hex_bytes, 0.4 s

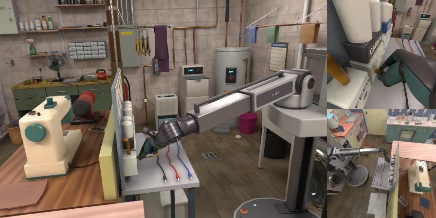R -122 511 947, -58 81 -5, -9 0 100, 0, tips 13 43 120, 16 64 122, 7 33 70, -8 29 64, -17 31 57. Base. Camera 591, -1 30 96, 100 4 0

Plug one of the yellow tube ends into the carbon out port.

7EE80A7F3800800800FFF7DD7EE8167F682A81D800800800800800800800800800800800800
